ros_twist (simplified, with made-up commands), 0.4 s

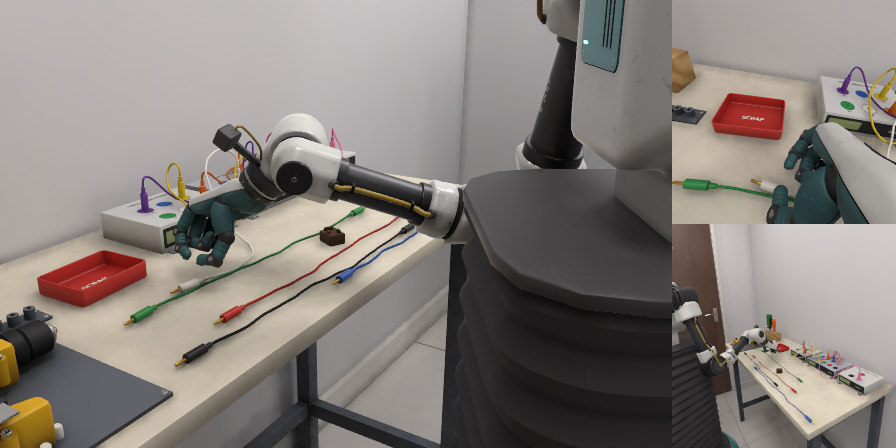R 491 -306 33, 31 37 -88, 76 -65 0, 10, tips 17 30 107, 17 65 108, 6 43 74, -10 40 66, -22 39 60. Base. Camera 250 531 390, 5 -94 -33, -100 -5 -1

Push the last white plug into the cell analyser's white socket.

twist: {linear: {x: 0.012, y: 0.000, z: -0.072}, angular: {x: 0.00, y: 0.00, z: 0.05}}
gripper: {position: 0.010}
thumb: {thumb_x: 0.000, thumb_y: 0.000, thumb_z: 0.000}
index: {index_x: 0.000, index_y: 0.000, index_z: 0.000}
middle: {middle_x: 0.000, middle_y: 0.000, middle_z: 0.000}
ring: {ring_x: 0.000, ring_y: 0.000, ring_z: 0.000}
little: {little_x: 0.000, little_y: 0.000, little_z: 0.000}
cmd_vel: {linear: {x: 0.000, y: 0.000}, angular: {z: 0.000}}
